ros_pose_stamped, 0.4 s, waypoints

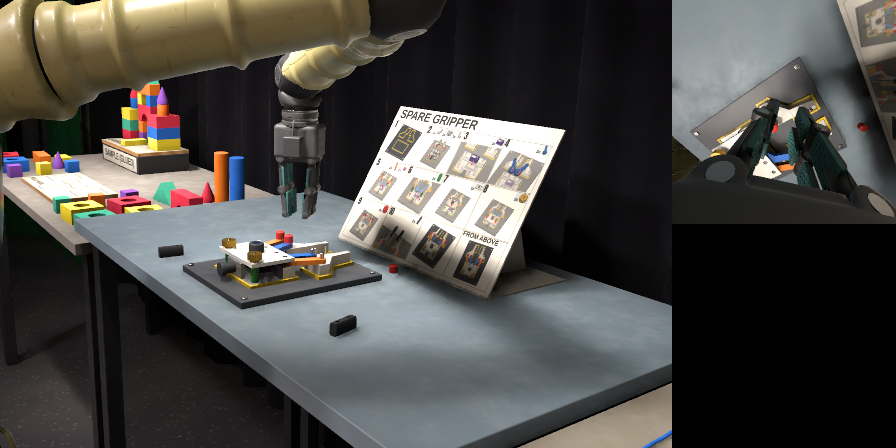R 683 -93 106, 0 0 -100, 57 -82 0, 23. Base. Camera -122 -1125 408, 63 73 -25, 76 -65 2
pose: {position: {x: 0.6828, y: -0.0935, z: 0.1064}, orientation: {x: 0.955, y: 0.298, z: 0.001, w: 0.001}}
gripper: {position: 0.0230}
base: {forward: 0.0000, left: 0.0000, turn_left: 0.000}

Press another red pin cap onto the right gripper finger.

pose: {position: {x: 0.7375, y: -0.1875, z: 0.1082}, orientation: {x: 0.998, y: 0.061, z: 0.000, w: -0.001}}
gripper: {position: 0.0303}
